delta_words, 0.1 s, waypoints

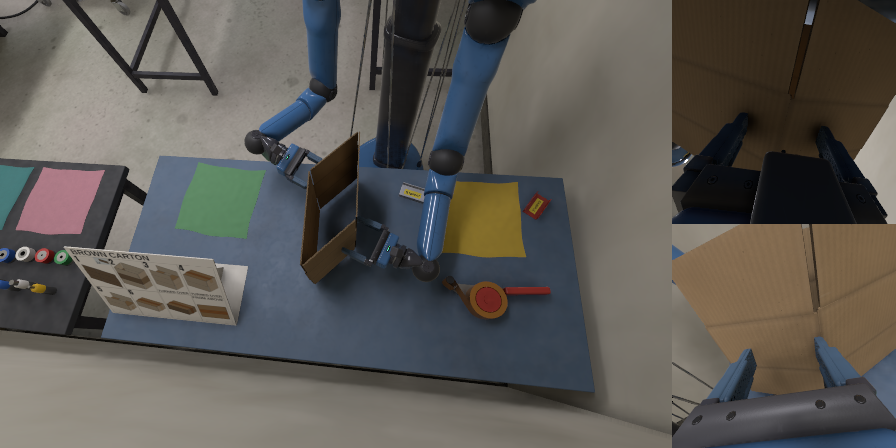R -109 899 487, 86 18 -47, -49 8 -87, 78. L -3 909 297, -89 -2 45, -45 2 -89, 94. Base. Camera 1067, -6 94 34, 100 6 0

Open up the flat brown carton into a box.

R right 2 down 8 near 1 ccw 1 open 1 L left 2 down 7 away 2 tipaway 0 B500500500
